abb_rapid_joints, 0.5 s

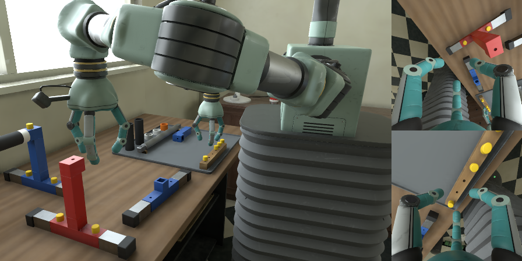R joints 80 42 -87 136 -136 113 65, 350 -158 900, 2 0 -100, -99 16 -2, 57, tips 0 -37 146, 31 18 146, -32 18 146. L joints 119 62 -110 100 -113 113 -10, 465 384 1050, 1 -1 -100, 99 -15 1, 57, tips 0 37 146, 31 -19 146, -31 -18 146. Torso joints 352. Base. Camera 132 866 1280, 24 -92 -32, -96 -26 2
T_ROB_R: MoveAbsJ [79.9,42.0,-86.7,135.5,-136.2,113.5,64.9], vmax, fine, tool0;
T_ROB_R: g_MoveTo 56.7;
T_ROB_R: Set_thumb [0.0,-36.8,146.3];
T_ROB_R: Set_index [31.2,17.8,146.3];
T_ROB_R: Set_middle [-31.6,17.9,146.3];
T_ROB_L: MoveAbsJ [119.4,61.6,-110.5,99.7,-112.9,113.3,-9.8], vmax, fine, tool0;
T_ROB_L: g_MoveTo 56.6;
T_ROB_L: Set_thumb [0.0,36.6,146.4];
T_ROB_L: Set_index [31.0,-18.5,146.2];
T_ROB_L: Set_middle [-31.2,-18.2,146.3];
Set_torso [352.5];
Set_base [0.0,0.0,0.0];

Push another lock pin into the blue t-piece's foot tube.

T_ROB_R: MoveAbsJ [76.8,54.9,-88.8,137.9,-137.0,108.3,56.5], vmax, fine, tool0;
T_ROB_R: Set_thumb [0.0,-36.6,146.3];
T_ROB_R: Set_index [31.4,17.8,146.3];
T_ROB_R: Set_middle [-30.9,18.1,146.4];
T_ROB_L: MoveAbsJ [121.0,61.1,-111.5,97.2,-113.3,115.5,-12.7], vmax, fine, tool0;
T_ROB_L: g_MoveTo 56.2;
T_ROB_L: Set_thumb [0.0,36.5,146.4];
T_ROB_L: Set_index [30.9,-18.7,146.2];
T_ROB_L: Set_middle [-30.5,-18.6,146.5];
Set_base [-0.1,-0.1,0.0];
